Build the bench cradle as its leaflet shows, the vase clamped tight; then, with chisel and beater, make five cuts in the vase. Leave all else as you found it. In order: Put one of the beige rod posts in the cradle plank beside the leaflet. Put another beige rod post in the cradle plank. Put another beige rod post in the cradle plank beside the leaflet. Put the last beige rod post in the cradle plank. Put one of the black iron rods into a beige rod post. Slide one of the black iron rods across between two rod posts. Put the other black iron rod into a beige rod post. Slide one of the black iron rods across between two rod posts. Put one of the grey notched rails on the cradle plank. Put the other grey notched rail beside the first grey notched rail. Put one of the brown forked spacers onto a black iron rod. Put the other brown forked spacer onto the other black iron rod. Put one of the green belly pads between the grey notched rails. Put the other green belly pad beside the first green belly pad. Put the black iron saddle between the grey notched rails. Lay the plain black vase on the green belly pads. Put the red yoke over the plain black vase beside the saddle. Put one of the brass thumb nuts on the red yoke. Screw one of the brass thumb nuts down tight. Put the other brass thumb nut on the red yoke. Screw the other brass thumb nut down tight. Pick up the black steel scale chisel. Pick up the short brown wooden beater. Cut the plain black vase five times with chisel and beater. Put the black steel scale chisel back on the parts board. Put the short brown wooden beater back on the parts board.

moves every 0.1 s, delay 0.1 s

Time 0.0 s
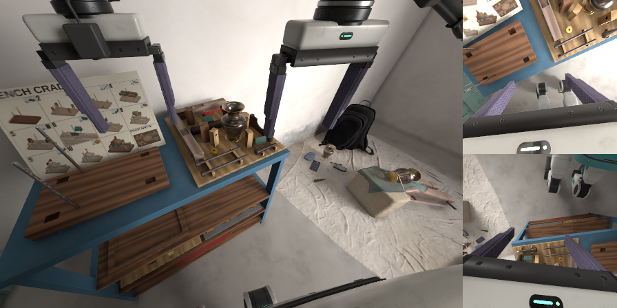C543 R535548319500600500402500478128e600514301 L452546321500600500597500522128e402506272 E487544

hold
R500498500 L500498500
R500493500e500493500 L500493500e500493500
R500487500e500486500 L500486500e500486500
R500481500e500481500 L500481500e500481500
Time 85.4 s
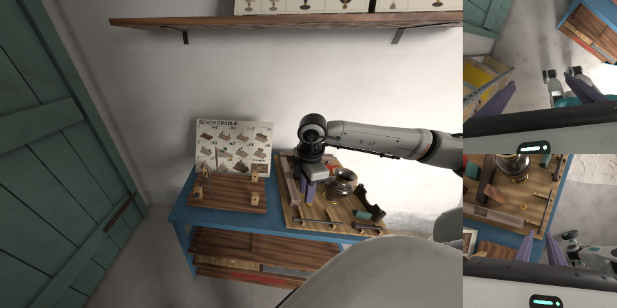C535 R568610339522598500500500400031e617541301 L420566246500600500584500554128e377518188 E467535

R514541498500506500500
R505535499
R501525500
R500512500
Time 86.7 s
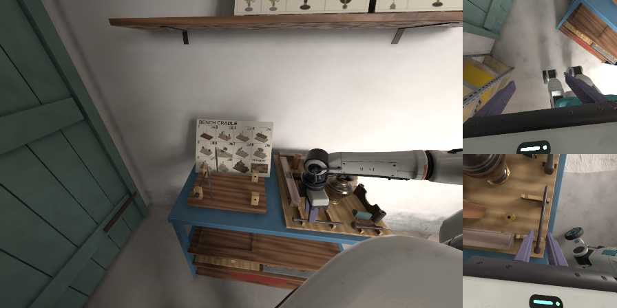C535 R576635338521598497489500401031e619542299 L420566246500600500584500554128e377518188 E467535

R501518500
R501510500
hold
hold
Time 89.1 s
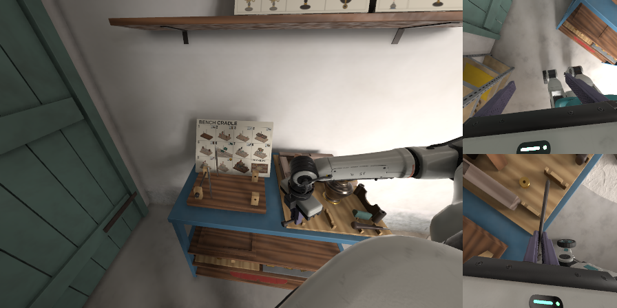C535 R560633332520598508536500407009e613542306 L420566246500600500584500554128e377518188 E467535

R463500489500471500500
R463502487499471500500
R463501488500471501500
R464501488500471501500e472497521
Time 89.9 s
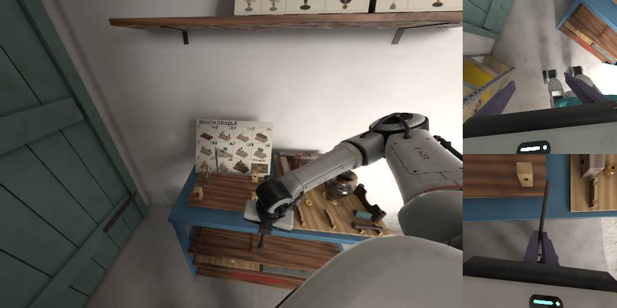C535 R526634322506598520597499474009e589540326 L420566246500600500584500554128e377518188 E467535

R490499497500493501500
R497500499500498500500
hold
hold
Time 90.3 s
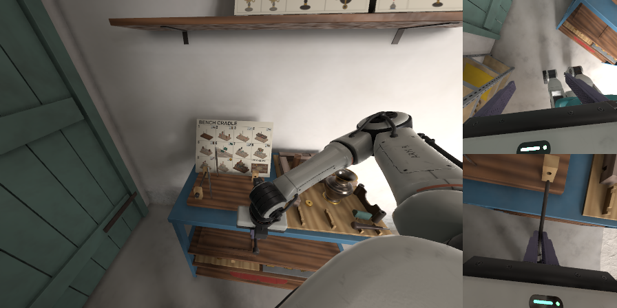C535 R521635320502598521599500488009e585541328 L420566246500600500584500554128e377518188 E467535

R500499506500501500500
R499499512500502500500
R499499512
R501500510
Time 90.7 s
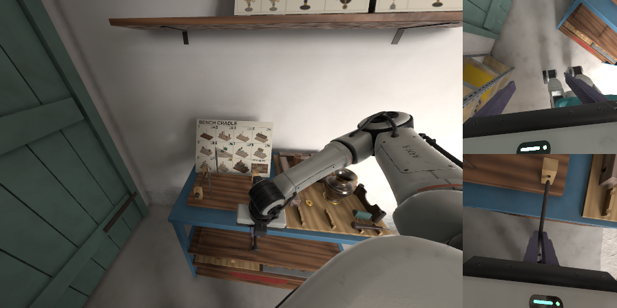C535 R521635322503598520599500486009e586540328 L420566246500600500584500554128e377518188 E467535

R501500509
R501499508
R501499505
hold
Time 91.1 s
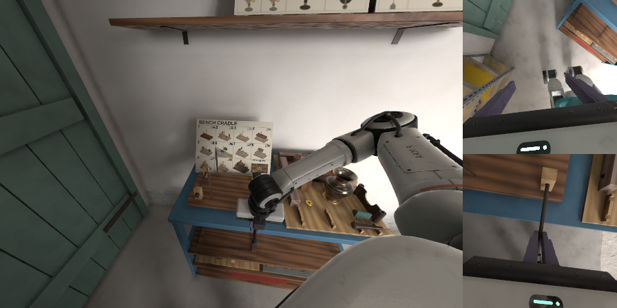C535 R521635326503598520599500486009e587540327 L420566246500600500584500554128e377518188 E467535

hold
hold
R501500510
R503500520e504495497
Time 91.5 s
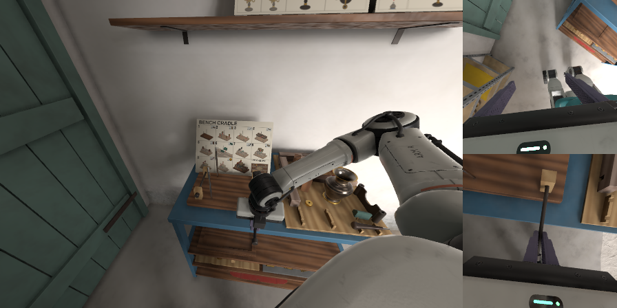C535 R521635327503598521599500486009e587540327 L420566246500600500584500554128e377518188 E467535

R503499525
R503499526
R504499527
R504499527
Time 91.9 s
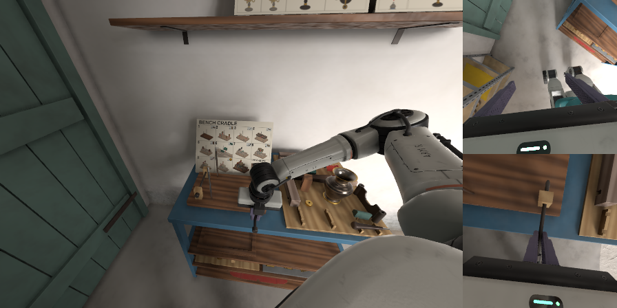C535 R523635338503598520599500486009e589539326 L420566246500600500584500554128e377518188 E467535

R503499526
R503499525
R502500520
R502500515
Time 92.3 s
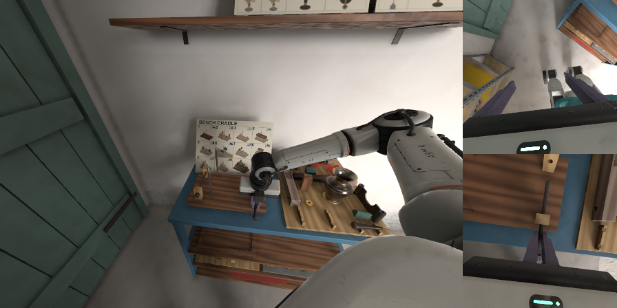C535 R524635350503598520599500486009e591538326 L420566246500600500584500554128e377518188 E467535

R501499508
hold
hold
hold
R500500500500500500524
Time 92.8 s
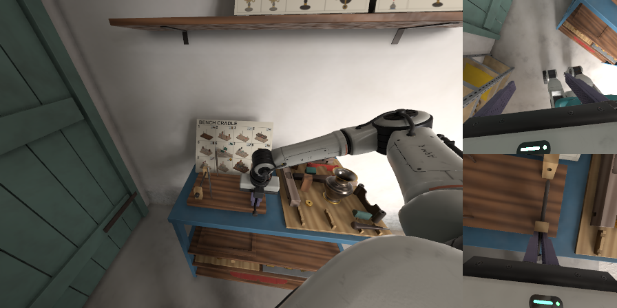C535 R525635353503598520599500486009e590539326 L420566246500600500584500554128e377518188 E467535

hold
hold
hold
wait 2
R500500495
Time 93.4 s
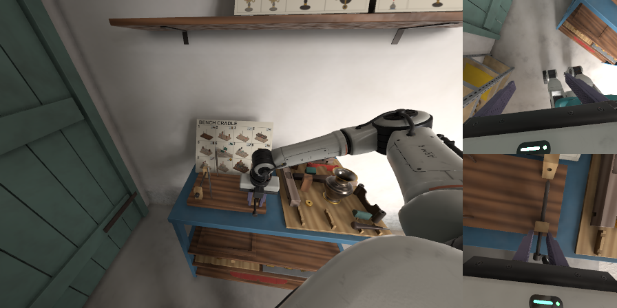C535 R525635353503598521599500486033e590539326 L420566246500600500584500554128e377518188 E467535

R499500487
R497501479
R496501473e498498501
R497500473
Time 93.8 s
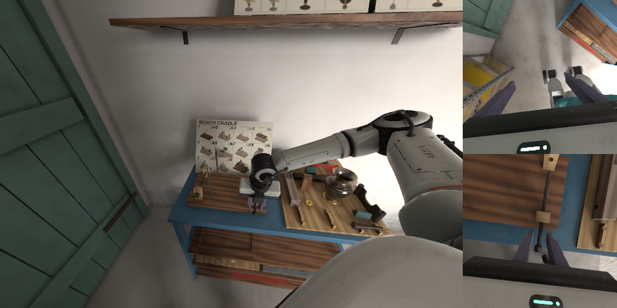C535 R524635346503598521599500486033e591539326 L420566246500600500584500554128e377518188 E467535

R497500479
R498501486
R499500494
hold
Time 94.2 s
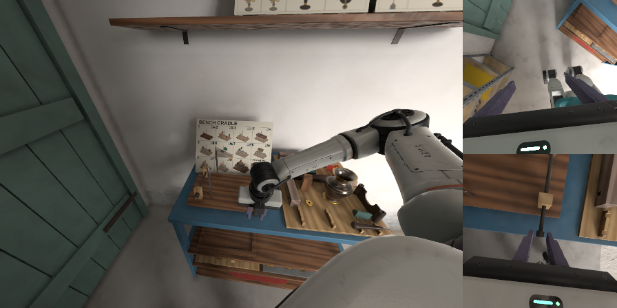C535 R523635338503598521599500486033e590539326 L420566246500600500584500554128e377518188 E467535

hold
R500500500500500500467
hold
hold
hold
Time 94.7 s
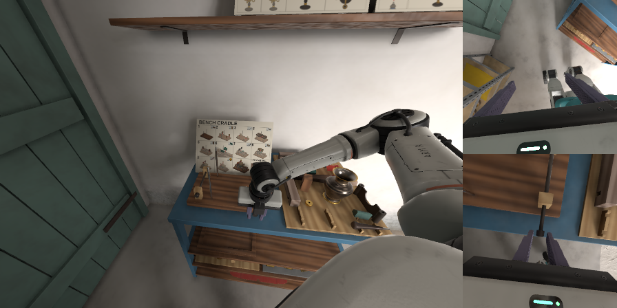C535 R523634338503598521599500486030e590539326 L420566246500600500584500554128e377518188 E467535

hold
hold
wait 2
R501500505
R501500509
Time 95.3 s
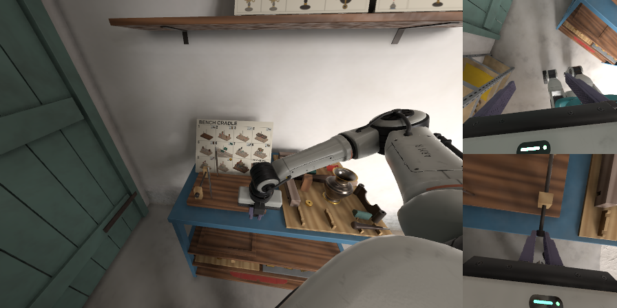C535 R523635338503598521599500486019e590539326 L420566246500600500584500554128e377518188 E467535

R501500511
R502500511
R502500511
R501500511
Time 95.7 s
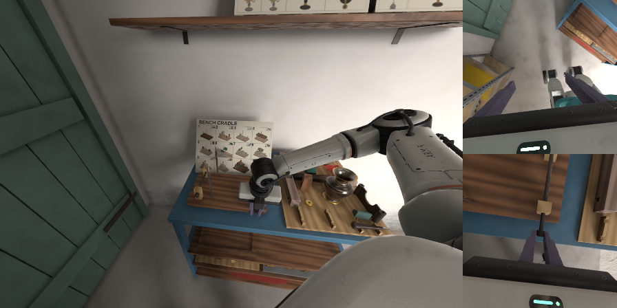C535 R523634343503598520599500486019e590538326 L420566246500600500584500554128e377518188 E467535

R501500512
R502500513
R502500515
R502500516
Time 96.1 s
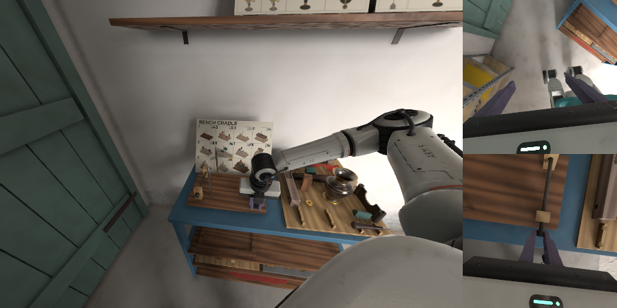C535 R524634348503598520599500486019e591538326 L420566246500600500584500554128e377518188 E467535

R502500513
R501500508
R501500504
hold
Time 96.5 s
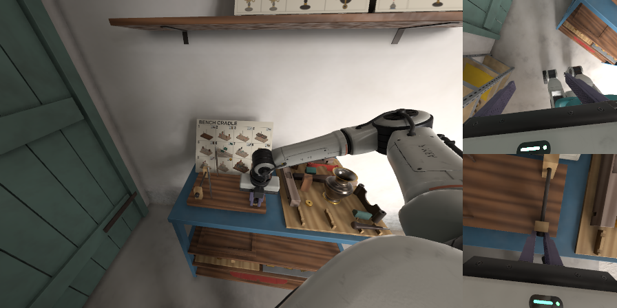C535 R525634352503598520599500486019e590538326 L420566246500600500584500554128e377518188 E467535

R500500501
hold
R500500501500500500515
R500500501500500500512
hold
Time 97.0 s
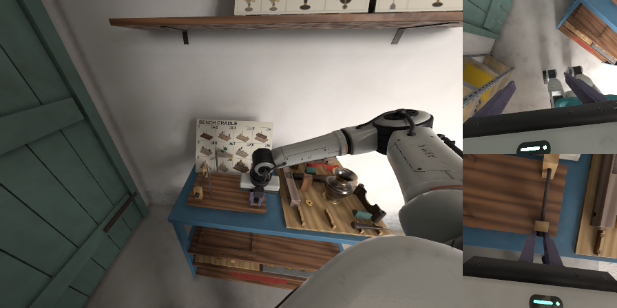C535 R525634353503598520599500486019e590538326 L420566246500600500584500554128e377518188 E467535

hold
hold
hold
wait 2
R500491500
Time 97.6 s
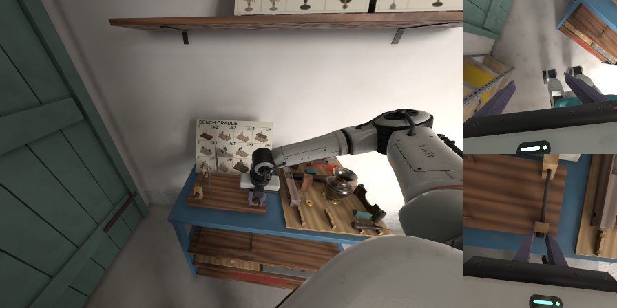C535 R525634353503598520599500486031e590538326 L420566246500600500584500554128e377518188 E467535

R500480500
R500470500e506488496
R500463499
R500458500
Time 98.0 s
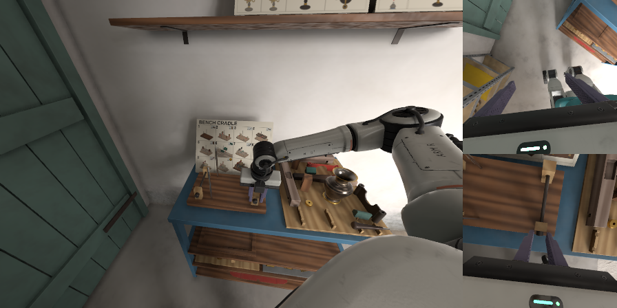C535 R525627353503598520599500486031e592536324 L420566246500600500584500554128e377518188 E467535

R501457500500500499500
R501459500
R500463500
R500472500
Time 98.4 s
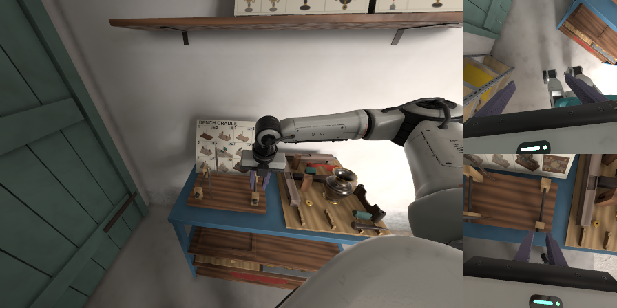C535 R525608353503598521599500486031e595532322 L420566246500600500584500554128e377518188 E467535

R500481500
R500490500
R500497500
hold
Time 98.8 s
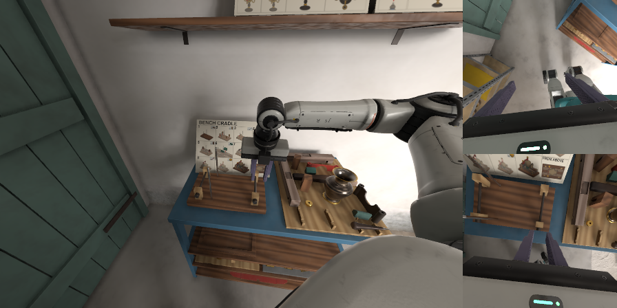C535 R525599353503598520599500486031e596530322 L420566246500600500584500554128e377518188 E467535

hold
B500500499
B500500495
B500500487
B500500477
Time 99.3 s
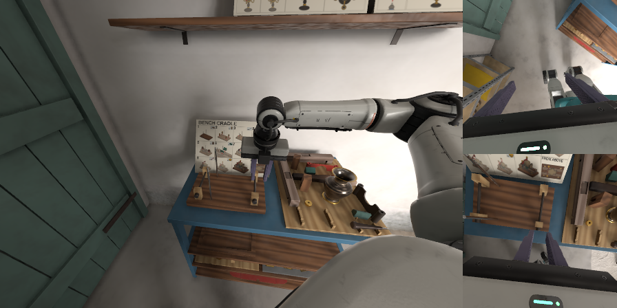C535 R525598353503598520599500486031e596529322 L420566246500600500584500554128e377518188 E467535

R501500500 B500500468
B500500460
R501500500 L500500501 B500500452
B500500444
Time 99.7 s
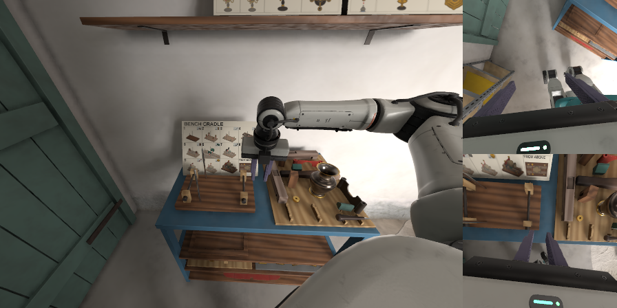C535 R525599353503598520599500486031e598529320 L420566246500600500584500554128e377518190 E467535

B500500438
L501500500 B500500433
B500500428
R501500500 B500500424
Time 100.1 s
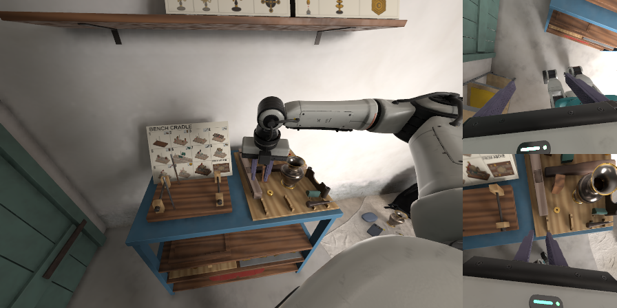C535 R525599353503598520599500486031e599530319 L420566247500600500584500554128e376518192 E467535

B500500422
B500500421
B500500421
B500500422
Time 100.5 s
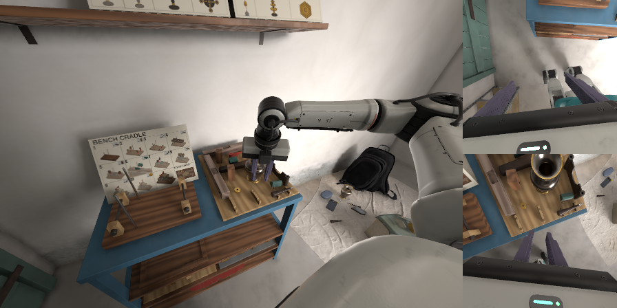C535 R525599353503598520599500486031e596530321 L420566247500600500584500554128e377518188 E467535

B500500425
B500500428
B500500432
B500500437
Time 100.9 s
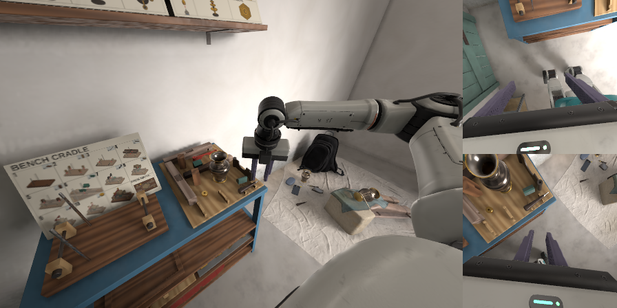C535 R525599353503598520599500486031e596530321 L420566247500600500584500554128e377518188 E467535

B500500444
R499500500 B500500451
B500500458
B500500467
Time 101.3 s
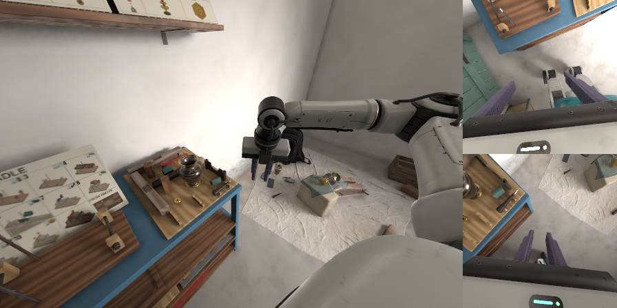C535 R525599353503598520599500486031e596530321 L420566247500600500584500554128e377518188 E467535

B500500476
R499500500 B500500485
L499500499 B501500494
R499500500 B508500499
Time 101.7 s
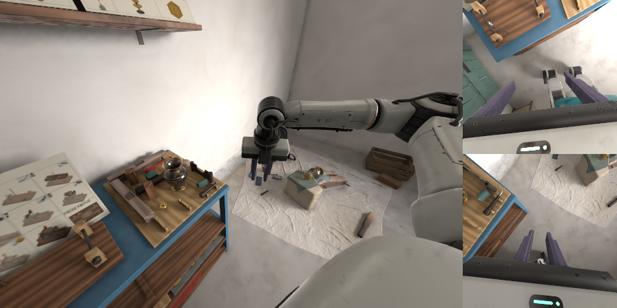C535 R525599353503598520599500486031e596530321 L420566247500600500584500554128e377518189 E467535

B520500500
B534500500
B546500500
B554500499
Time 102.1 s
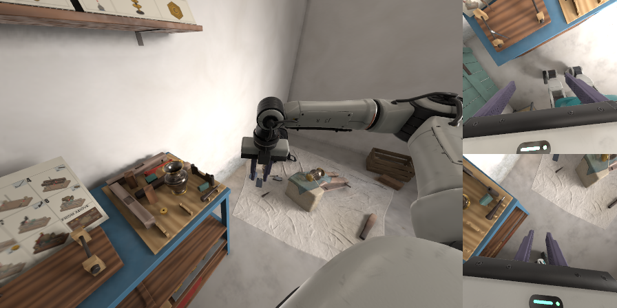C535 R525598353503598521599500486031e594530324 L420566247500600500584500554128e375519191 E467535

B558500499
B557500499
B553500499
B546500499
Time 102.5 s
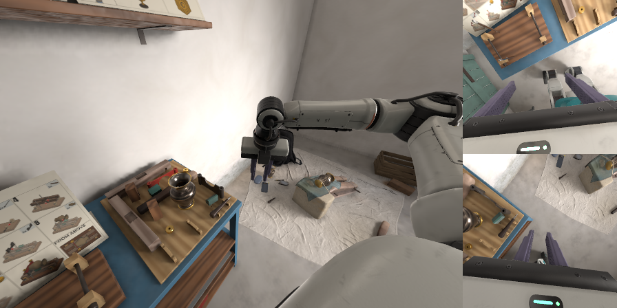C535 R525599353503598520599500486031e596529321 L420566246500600500584500554128e377518188 E467535

B536500500
B523500500
hold
B500500505
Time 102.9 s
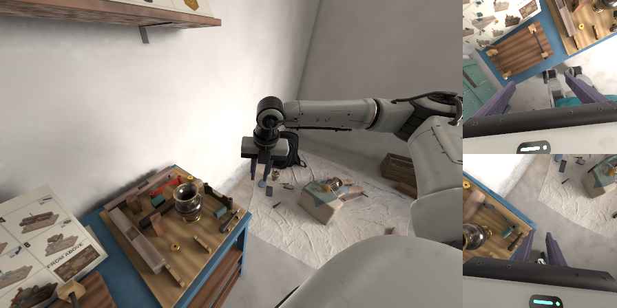C535 R525599353503598520599499486031e596529321 L420566246500600500584500554128e377518188 E467535

B498500515
B500500526
R498500501 B501500536
B501500546
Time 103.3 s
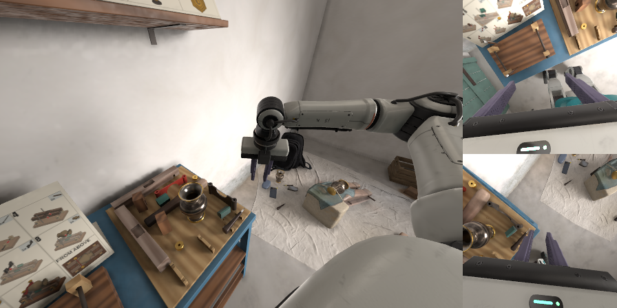C535 R525599353503598520599500486031e596530322 L420566246500600500584500554128e377518188 E467535

L500500499 B500500554
B500500561
R499500500 L500500499 B500500567
B500500572
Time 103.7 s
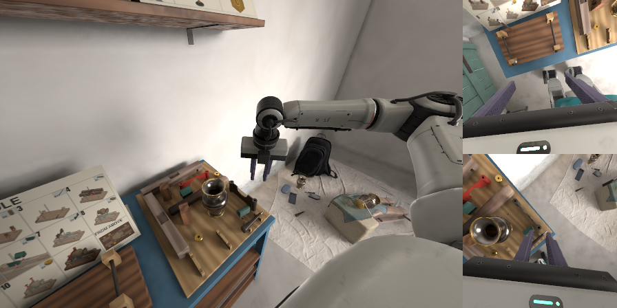C535 R525598353503598520599500486031e595529322 L420566246500600500584500554128e377518188 E467535

B500500575
B500500577
B500500577
B500500576
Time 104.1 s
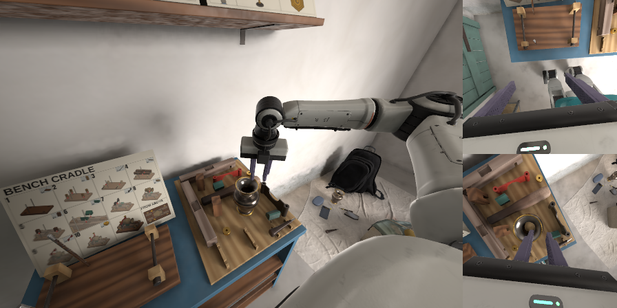C535 R524598353503598520599500486031e595529322 L420566246500600500584500554128e377519188 E467535

B500500573
B500500569
B500500563
B500500557
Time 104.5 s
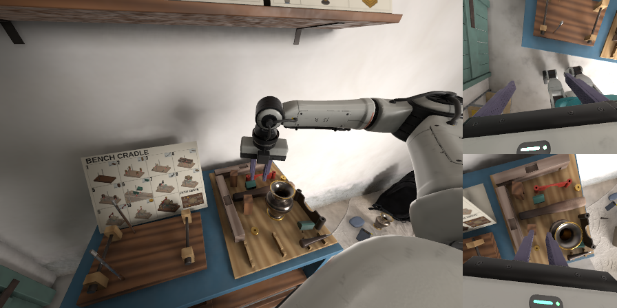C535 R524598353503598520599499486031e595529322 L420566246500600500584500554128e377519188 E467535

B500500549
B500500540
R501500500 B500500530
B500500520
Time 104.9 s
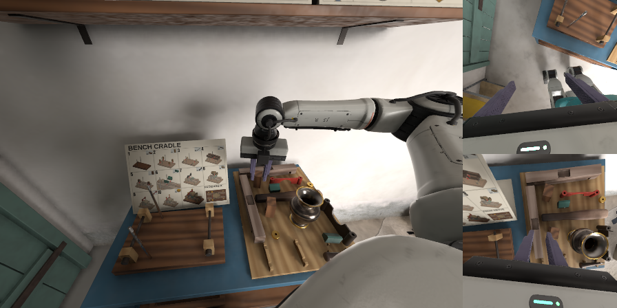C535 R524598353503598520599499486031e594529323 L420566246500600500584500554128e377519186 E467535

R501500500 L500500501 B500500510
R501500500
hold
hold
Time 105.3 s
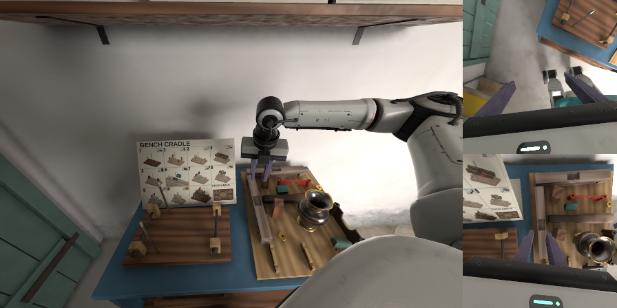C535 R525598353503598520599499486031e596529322 L420566246500600500584500554128e377519188 E467535

hold
R502510502496496500513
R504521504492492500521
R505532505490490501500
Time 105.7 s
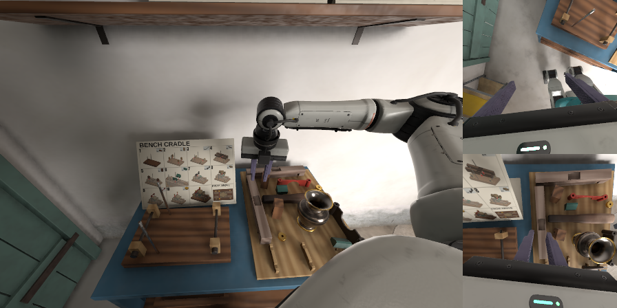C535 R525600353503598518599499489031e596530322 L420566246500600500584500554128e377518188 E467535

R505540505489488501528
R505543504491490500500
R503540503494493500507
R501532501
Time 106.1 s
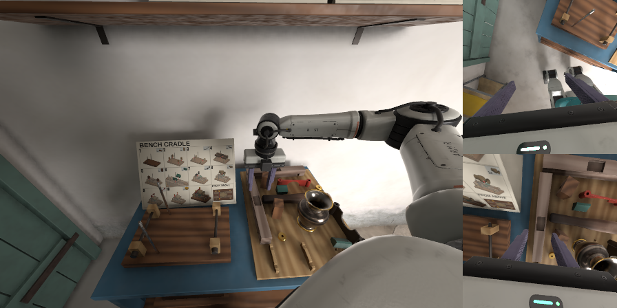C535 R527614355501600504600499503059e594535323 L420566246500600500584500554128e377519188 E467535

R501522500499499501500
R500511500
hold
hold
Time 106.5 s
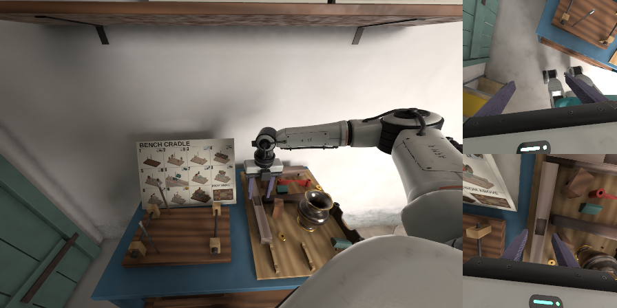C535 R528627356500600499600500508061e592538324 L420566246500600500584500554128e377519188 E467535

hold
hold
R501510501e496500502
R501521501e495502503
R501527501
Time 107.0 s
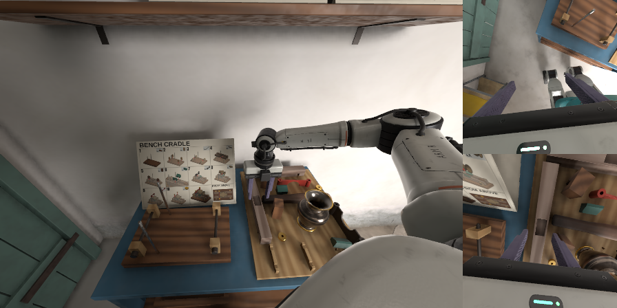C535 R528629356500600500600500508061e592538325 L420566246500600500584500554128e377519188 E467535

R501529501
R500526500
R500520500
R500511500
